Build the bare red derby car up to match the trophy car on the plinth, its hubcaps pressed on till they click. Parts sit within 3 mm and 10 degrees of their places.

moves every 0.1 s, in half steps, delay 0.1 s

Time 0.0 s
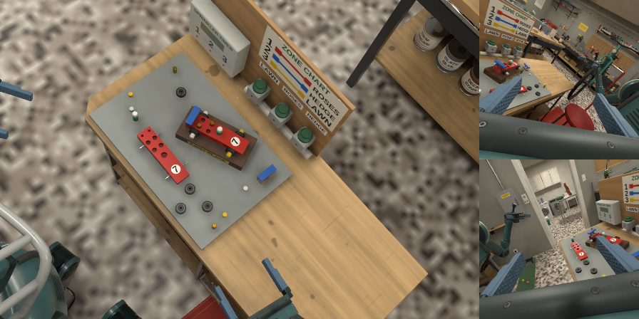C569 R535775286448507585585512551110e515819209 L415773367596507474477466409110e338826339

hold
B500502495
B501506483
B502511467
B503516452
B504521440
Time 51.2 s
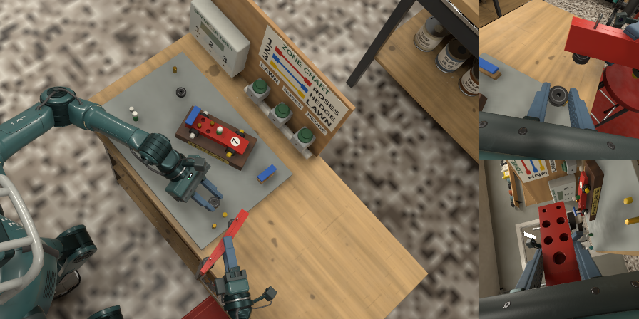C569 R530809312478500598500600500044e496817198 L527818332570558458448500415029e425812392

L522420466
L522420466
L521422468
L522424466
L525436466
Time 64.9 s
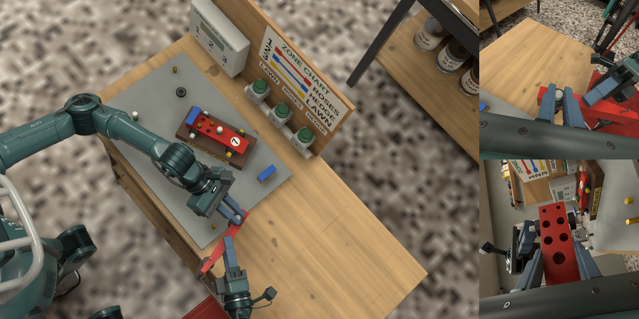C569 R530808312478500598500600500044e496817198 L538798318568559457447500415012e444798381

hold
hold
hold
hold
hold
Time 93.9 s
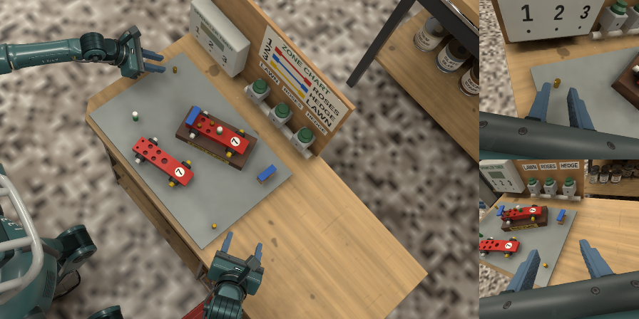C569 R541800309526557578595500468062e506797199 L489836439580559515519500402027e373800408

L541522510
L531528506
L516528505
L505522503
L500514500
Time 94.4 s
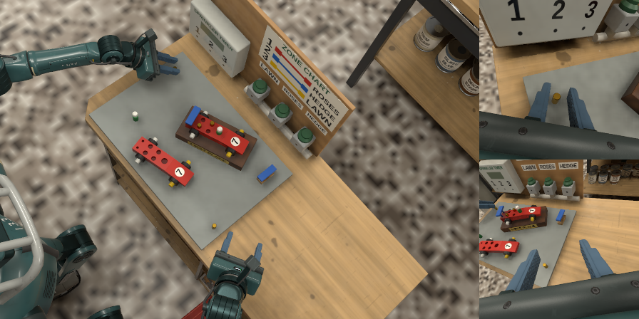C569 R541800309527557578594500467062e506797199 L499841441580559515519500402027e384806407

hold
hold
hold
L500500500500500500473
hold
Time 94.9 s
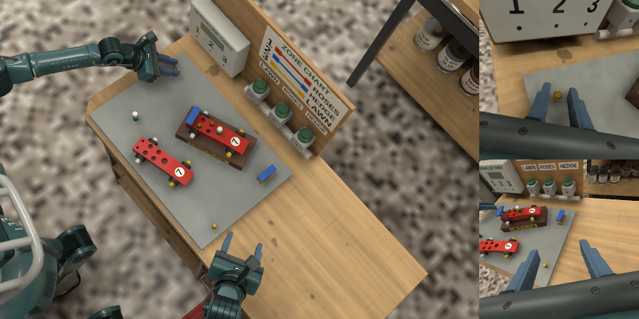C569 R541800309527557578594500467062e506797199 L499843441580559515519500402025e384807407

hold
hold
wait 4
L500496500
L499478497
L497460489500502500500
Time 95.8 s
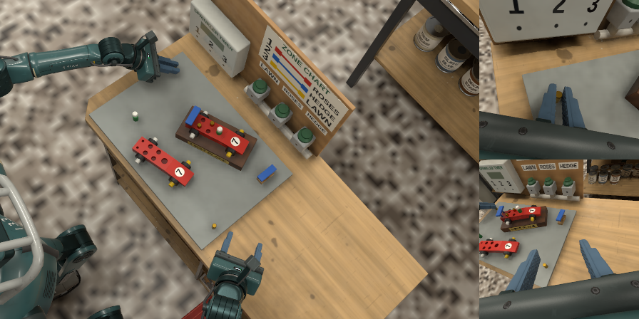C569 R541800309527557578594500467062e506797199 L499843441580559515519500402011e384807407

L493460461500508500500
L489472431500512500500
L485482415500516500500
L482488411500516500500
L483488409500516500500
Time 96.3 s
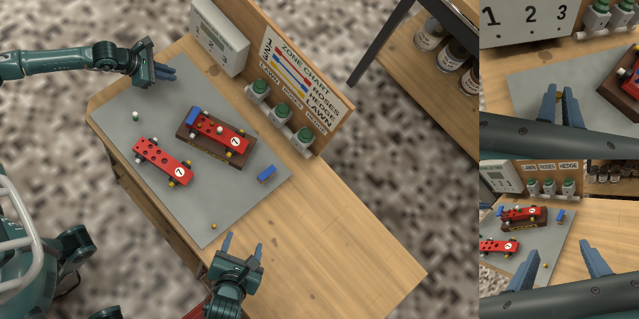C569 R541800309527557578594500467062e506797199 L496835428580559509511500401011e378803408

L483488409500516500500
L483488409500516500500e480482502
L483488409500516500500
L485486410498516499500
L482490411497516501500
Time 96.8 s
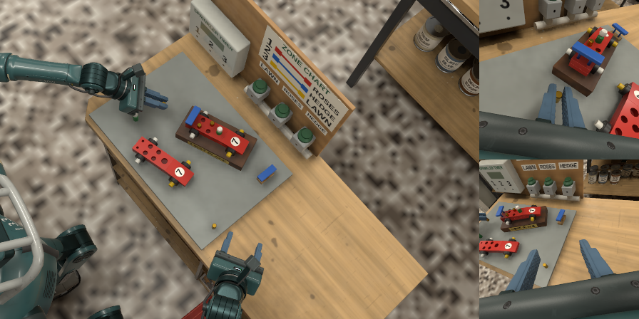C569 R541800309527557578594500467062e506797199 L491832404581558498497501400011e371799408

L482488411499516502500
L482488411500516500500
L486492413500516500500
L491498421500514500500
L506510446500510500500
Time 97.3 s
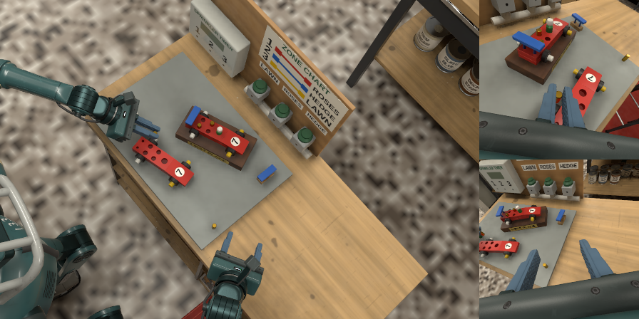C569 R541800309527557578594500467062e506797199 L487829380580559486483500401011e370799408

L518520473
L514516492
hold
R500500500
hold
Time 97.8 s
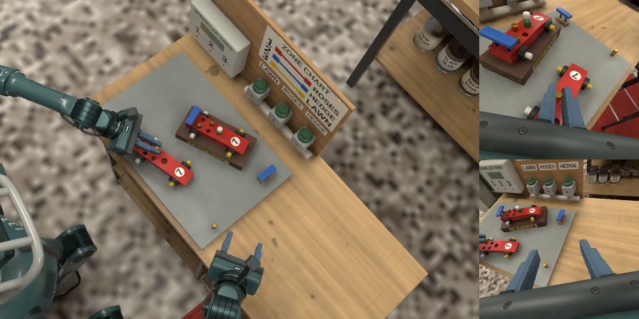C569 R541800309527557578594500467062e506797199 L488831372579559483479500402011e374804407

L502500501
L502504501
L503508502
L503510502
L505510503
L503512502
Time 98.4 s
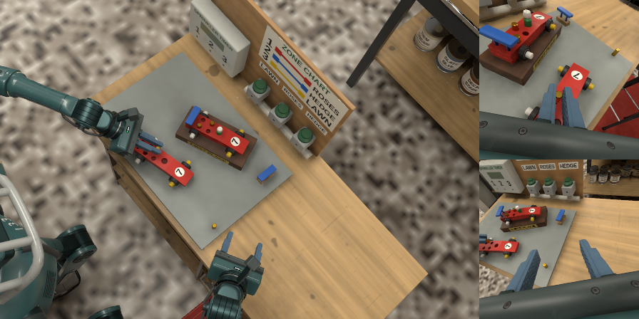C569 R541800309527557578594500467062e506797199 L489833373579558483479500402011e374804407

L502512501
L500512500
L500512500
L500512500
L500510500
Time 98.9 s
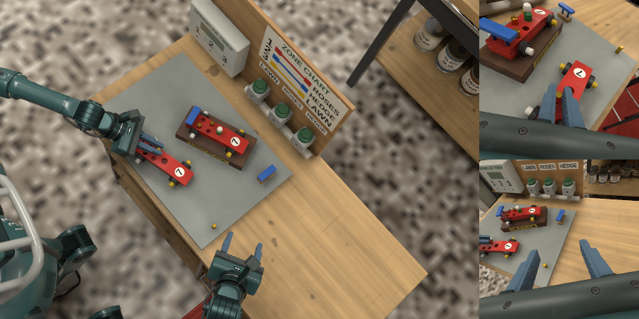C569 R541800309527557578594500467062e506797199 L490836373579558483479500402011e374806407

L500512500
L500510500
hold
hold
hold
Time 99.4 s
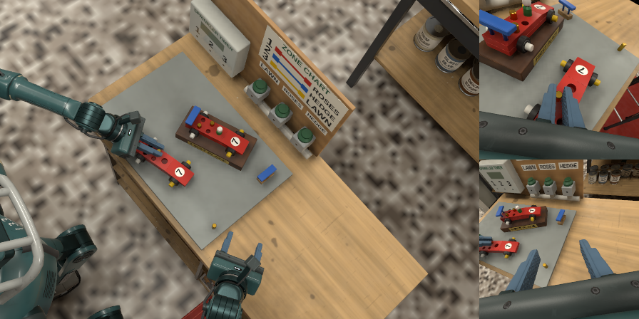C569 R541800309527557578594500467062e506797199 L490838373579558483479500402011e374807406

L500500500500500500516
hold
hold
hold
L497490501
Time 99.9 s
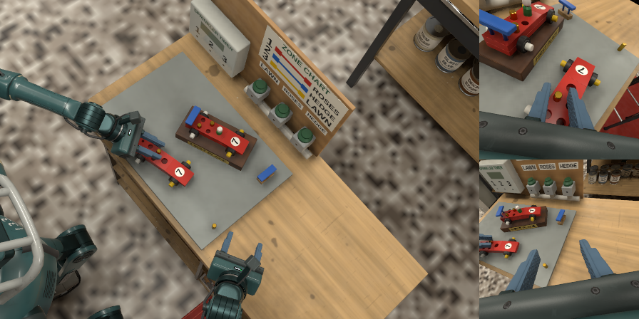C569 R541800309527557578594500467062e506797199 L490838373579558483479500402027e374807406

L496470500
L505460487500502500500
L525464461500506500500
L542480439499508502500e569530494
L554496423499508502500e585540485
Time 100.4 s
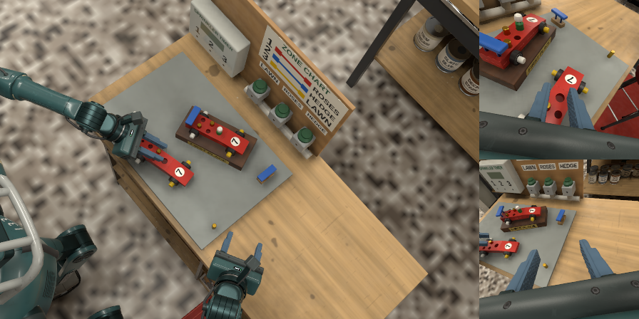C569 R541800309527557578594500467062e506797199 L493831368579558481476500403027e378807407

L560506417500508500500
L562508413500510500500
L562508413501510503500
L561508415501510503500
L557508418500510500500
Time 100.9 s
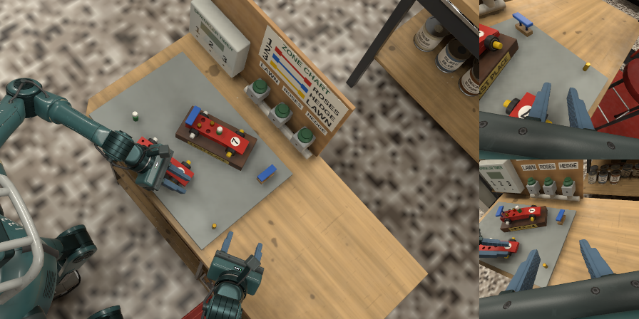C569 R541800309527557578594500467062e506797199 L509832345576560474468500405027e402818399

L553508425500508500500
L543506437500506500500
L533504455500506500500
L519504476
L506500490
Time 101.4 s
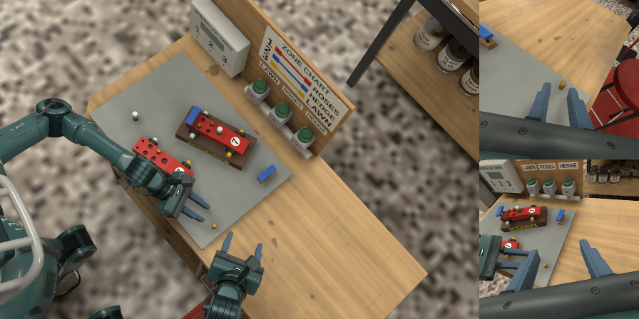C569 R541800309527557578594500467062e506797199 L521834329574560469461500408027e420822389

L501500498
hold
hold
L515508490
L528516479
L536524474
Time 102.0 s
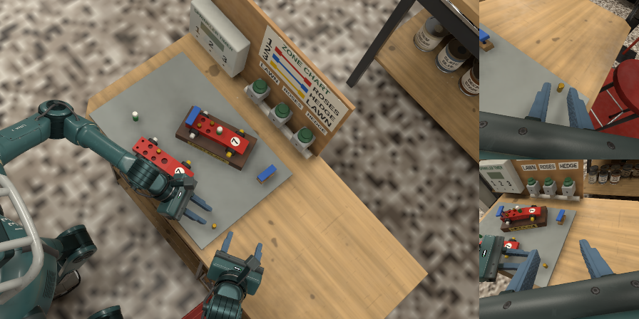C569 R541800310527557578594500467062e506797199 L522834328574560469461500408027e422823387

L533530480
L519532488
L507528495
L501516498
L500506500
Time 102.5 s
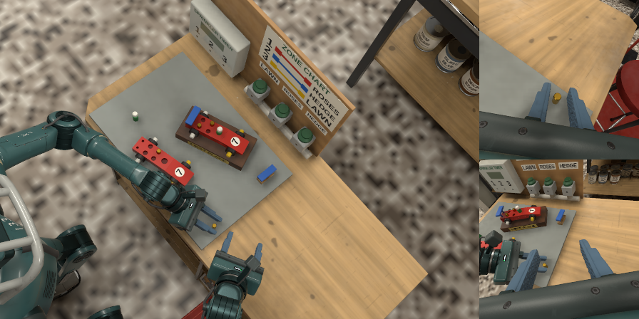C569 R541800309527557578594500467062e506797199 L529842323574560469461500408027e426825381

hold
hold
L500500500500500500473
hold
hold
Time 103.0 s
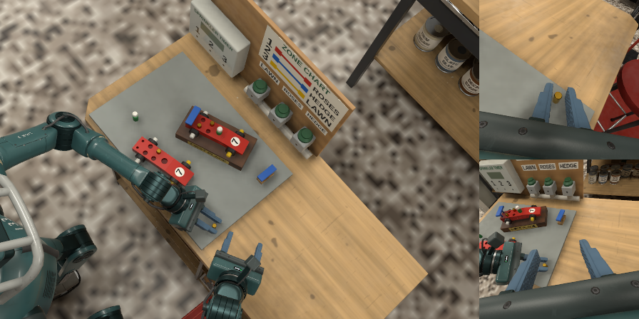C569 R541800309527557578594500467062e506797199 L529842323574560469461500408016e426825381

hold
hold
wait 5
L499488502e504488509
L498468503e507482511
L487448514
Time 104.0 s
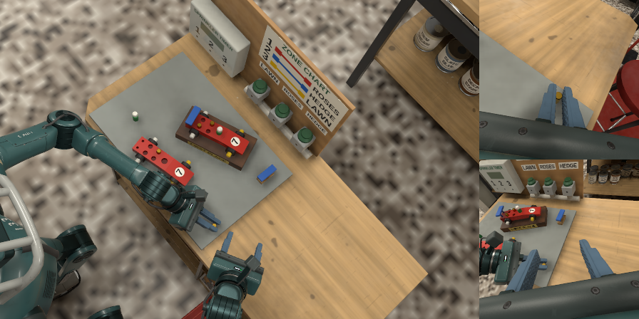C569 R541800309527557578594500467062e506797199 L529841323574560469461500408011e427825382

L471434530
L457432547500498500500
L446436557500496500500
L438448563
L432462569500498500500
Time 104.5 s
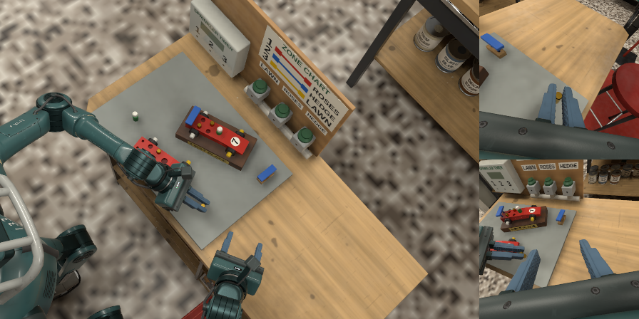C569 R541800309527557578594500467062e506797199 L518824334574560471463500407011e421818391

L430478573500496500500
L428492576
L427502578500496500500
L425510577e387464536
L425514577500496500500e386452529
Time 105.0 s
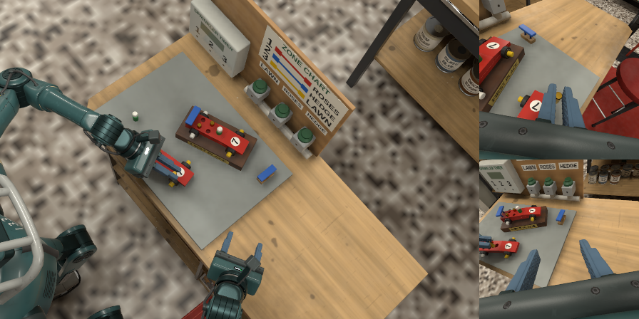C569 R541800309527557578594500467062e506797199 L499821354576560473466500406011e398812403

L426514575500496500500
L433524567
L447538555500498500500
L466546538
L484544519502498501500
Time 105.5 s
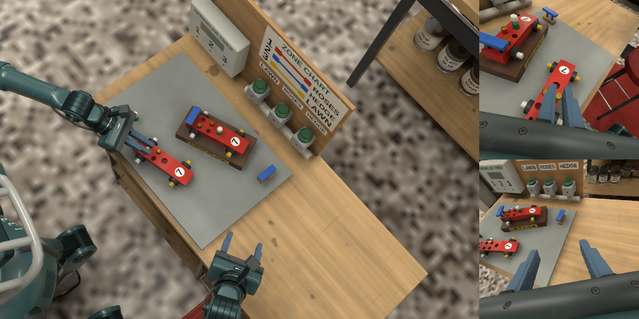C569 R541800309527557578594500467062e506797199 L482828371576560475469500405011e370799408

L495532504
hold
hold
hold
L500502500
L501508498
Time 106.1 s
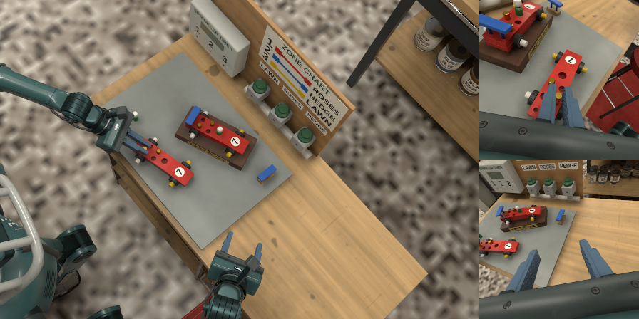C569 R541800309527557578594500467062e506797199 L481833372576560476469500405011e366798407

L499512497
L498512499
L500510500
L500512500
L500512500
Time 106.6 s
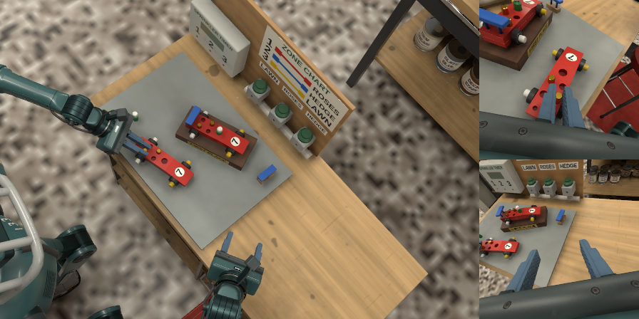C569 R541800309527557578594500467062e506797199 L481836372576560476469500405011e366799407

L500512500
L500510500
L500506500
hold
L500502500
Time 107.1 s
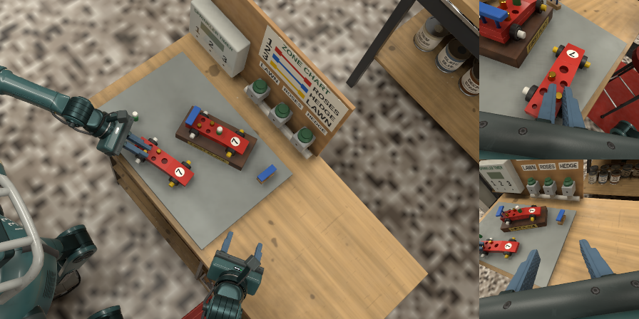C569 R541800309527557578594500467062e506797199 L481838372576560476469500405011e366800407

hold
hold
L500502500499500502520
hold
hold
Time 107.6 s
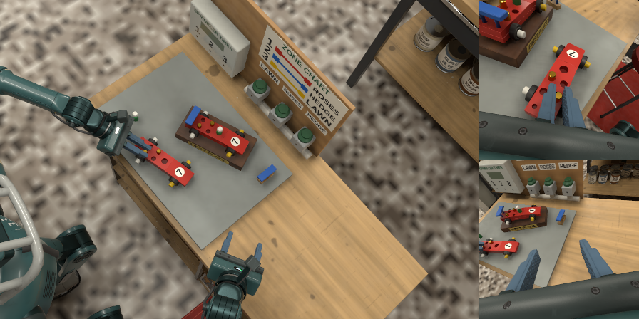C569 R541800309527557578594500467062e506797199 L481839372576560475469500405016e367800407

hold
hold
hold
L497496501
L485486505
L470476515500498500500
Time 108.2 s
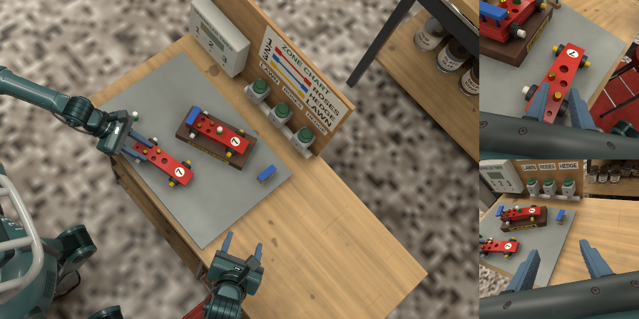C569 R541800309527557578594500467062e506797199 L480838372576560475469500405031e366800407

L458474536500488500500
L452480555500478500500
L451494569502472501500
L456502576502468501500
L459504574499466502500
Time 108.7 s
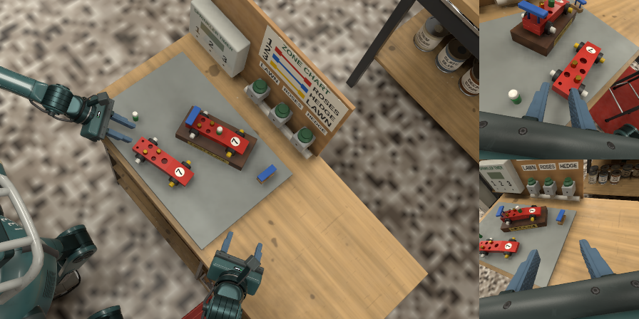C569 R541800309527557578594500467062e506797199 L469834385579561489486500401031e355783406

L462504566499470502500
L471502550502478501500
L482502536502484501500
L492502518500490500500
hold
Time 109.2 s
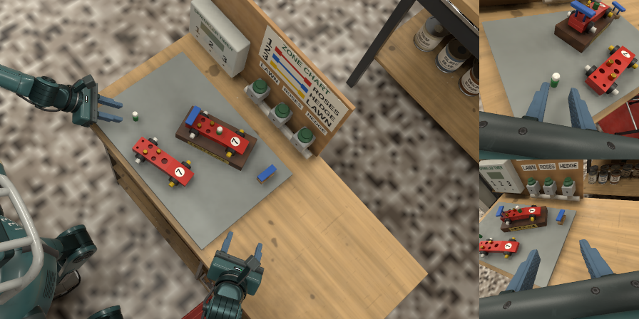C569 R541800309527557578594500467062e506797199 L461835399579562506508500400031e349770403

hold
hold
L515502502
L532504505
L545508506
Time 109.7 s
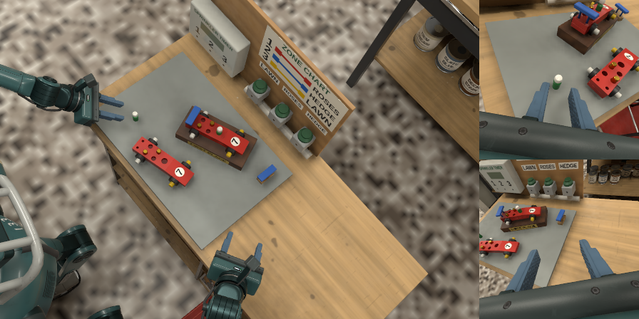C569 R541800309527557578594500467062e506797199 L463835400579561507509500400031e350772403

L547512507
L535522504
L520534502500500500500
L508534502
L503526502
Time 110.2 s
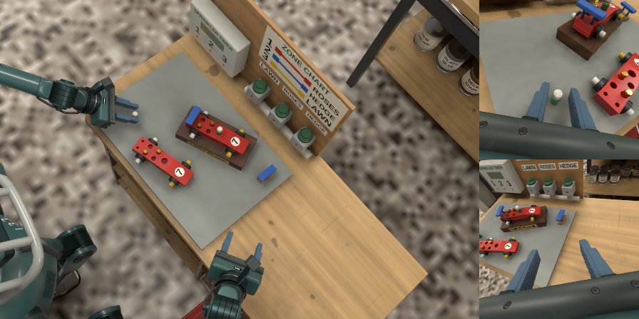C569 R541800309527557578594500467062e506797199 L472841401579562507508500400031e356786406

hold
L500504500
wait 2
L498500499500500500469
hold
L500500500
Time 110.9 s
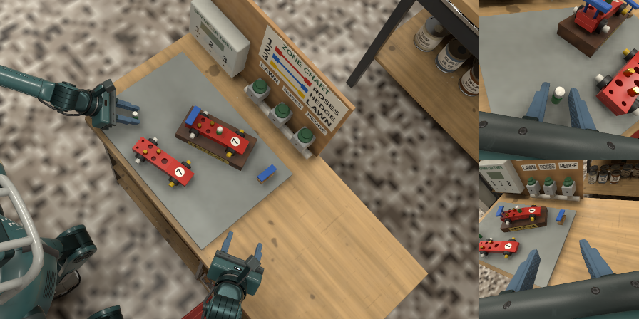C569 R541800309527557578594500467062e506797199 L472843401579561507508500400026e357788406

hold
hold
hold
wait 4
L501488498
L502468497
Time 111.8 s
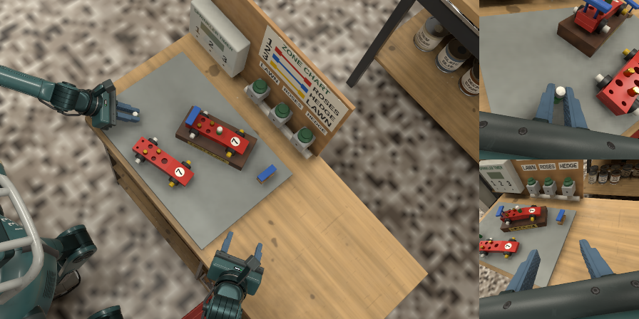C569 R541800309527557578594500467062e506797199 L472843401579561507508500400015e357788406

L510448483500506500500
L523436460500514500500
L536444438500520500500
L545462422498524499500
L548482414498526499500
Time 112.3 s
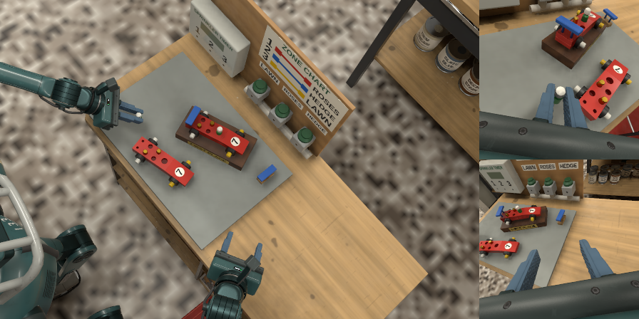C569 R541800309527557578594500467062e506797199 L476831393579561500500500400015e359789407

L547496416498528499500e562552504
L547504419500526500500e566550502
L546512425500524500500
L540518443498516499500
L533522468498508499500
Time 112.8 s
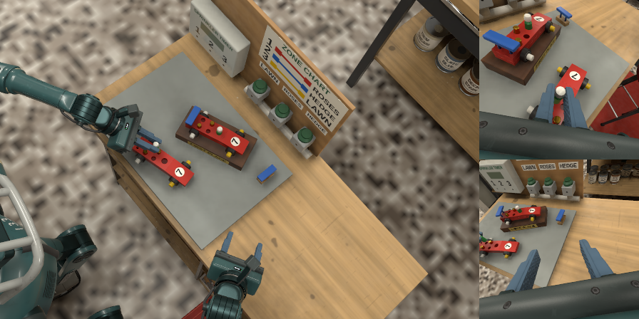C569 R541800309527557578594500467062e506797199 L489829371577561481476500403015e376804408

L521518487
L509510496
hold
L500500500
hold
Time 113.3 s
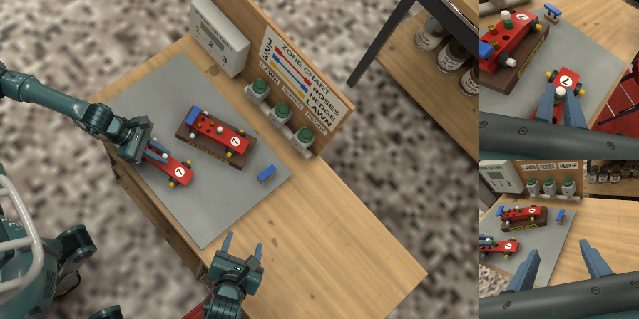C569 R541800309527557578594500467062e506797199 L494833367576561478473499404015e382809406

L500502500
L499506502
L498512503
L497512501
L498512499
L500512500
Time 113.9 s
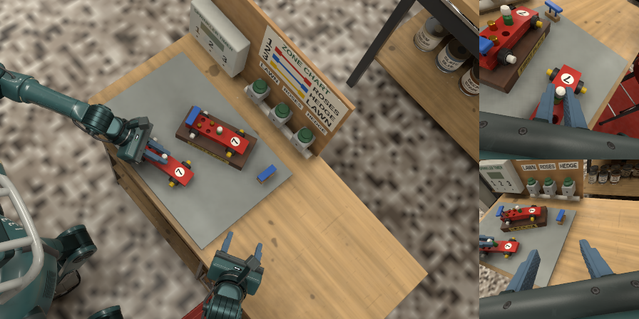C569 R541800309527557578594500467062e506797199 L494835367576561478473499404015e381809406

L500512500
L500512500
L500512500
hold
hold
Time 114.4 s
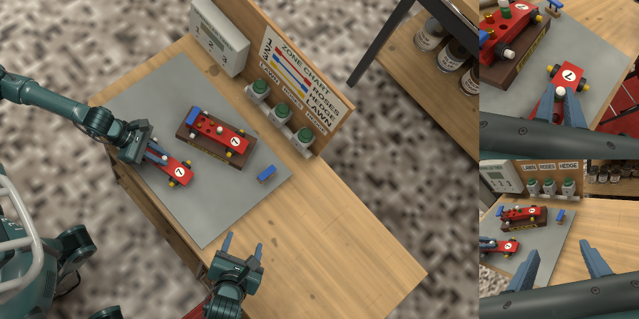C569 R541800309527557578594500467062e506797199 L494838367576561478473499404015e381810405

hold
hold
R506510517500504500473 L500502500502500501510
R511524537497510501500 L497500501502500501508
R518538557496516502500 L485486505
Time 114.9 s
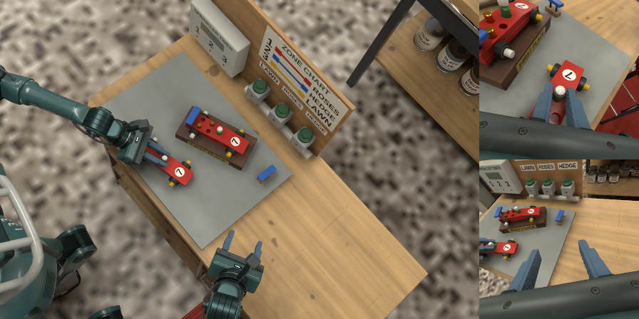C569 R541802312528557577594500465054e506798200 L494838367576561478473500404024e381810405

R521544568496520502500 L468470511
R523550576496524502500 L447458520500494500500
R526552582496526502500 L430454529500486500500
R525554584495526504500 L418454538500480500500
R526554582494526503500 L412458544501476498500
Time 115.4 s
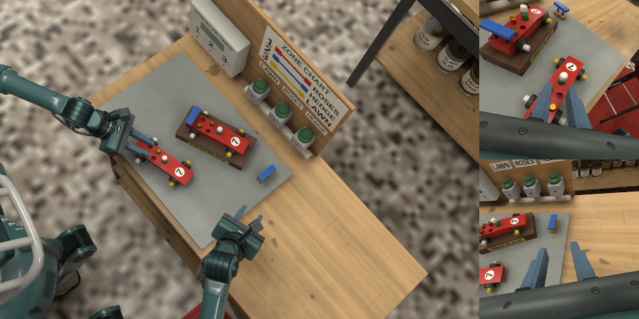C569 R547814332541561568585501447035e511804220 L480829372577561484480500402023e370800408

R525554580495526501500 L416462553501474498500
R524554581495526501500 L419466564501472498500
R523550576496524502500 L423472576501472498500e430360450
R519542567496522502500 L426478584500472500500e437390440
R516532549497516501500 L432480590500470500500e448422442
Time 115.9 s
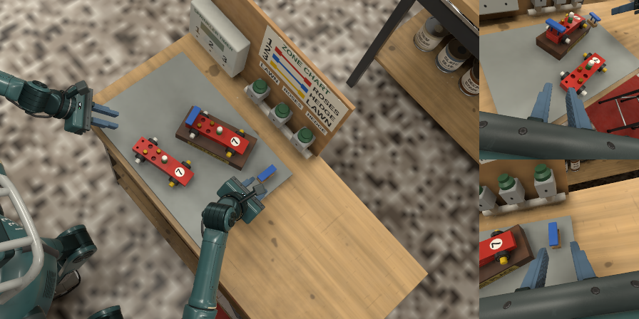C569 R554827353553565554571500430035e509808248 L458820389580560504505500400023e346765401

R510524534497510501500 L436484595501468498500e455442446
R507512516500506500500 L438488598501468498500
R501504505 L440492599501470498500
L442490600500470500500
L444490597500470500500
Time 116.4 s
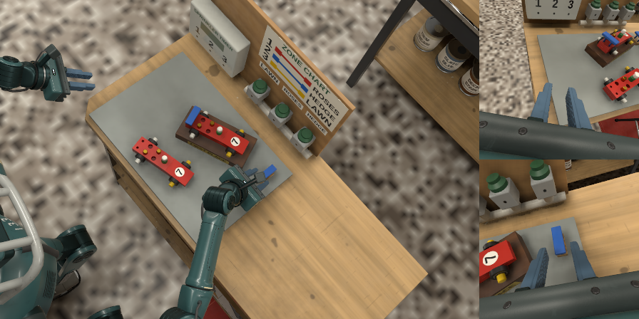C569 R555831359557565550566500425035e506807258 L442817415576559527533500406023e335750387

L446492593500470500500
L449492584501474498500
L460494565503480499500e498492492
L474496545502486501500e499496497
L487498522
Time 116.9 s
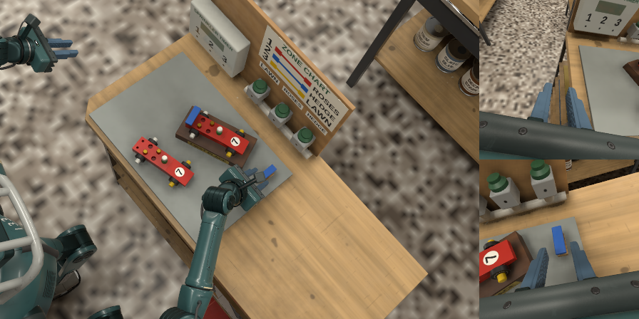C569 R555831359557565550566500425035e506808258 L429815436568559543553500415023e333746382

L496500507500498500500
L500500500
hold
R503502502
R517506515
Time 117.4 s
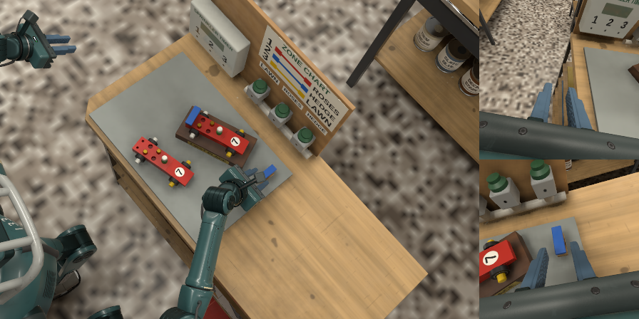C569 R555831359557565550566500425035e506808258 L428815438568559544555500416023e333746382

R530512529
R537522536
R537530536500498500500
R525532524
R510528511500500500500
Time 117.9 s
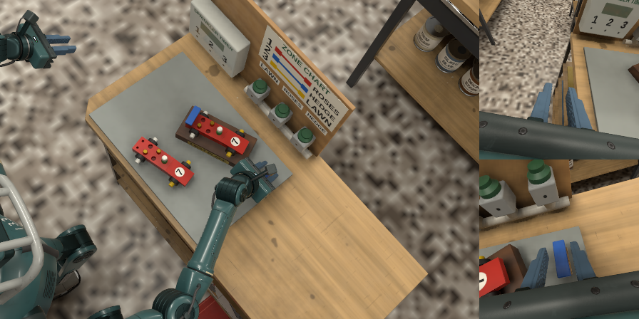C569 R563837367556566550567500426035e503804268 L428815438567559544555500416023e333746382

R502520501
hold
hold
hold
R499500502500500500465
R497500501
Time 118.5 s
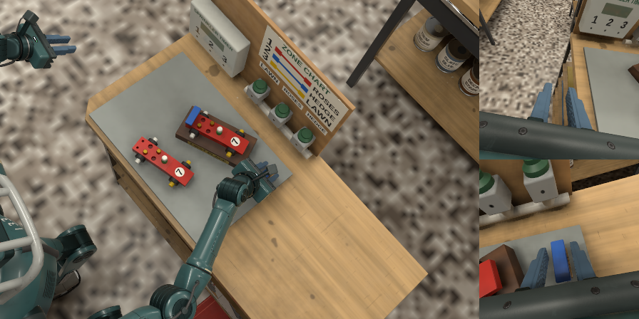C569 R564840368556566550567500426035e502805271 L428815438568559544555500416023e333746382

hold
hold
R500500500
R500498500
R500480500
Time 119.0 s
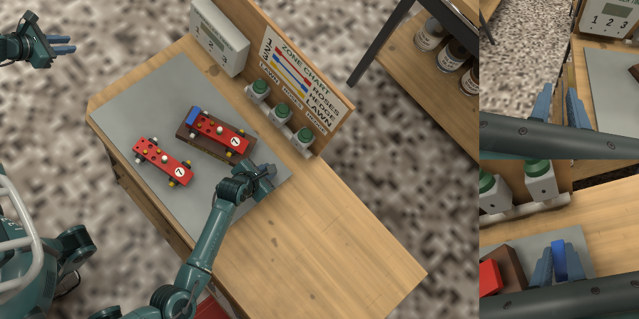C569 R564840368556566550567500426019e502805271 L428815438568559544555500416023e333746382

R497458501
R486438504
R473432507500498500500
R449432512500494500500
R424438516499492502500
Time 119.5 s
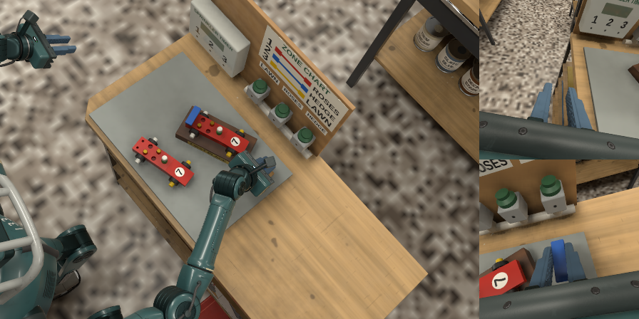C569 R559826368556566551567500426019e504801269 L428815438568559544555500416023e333746382

R408452518499492502500
R399470522500492500500
R392486523500490500500
R392494523500490500500
R393498521499490502500e492500514
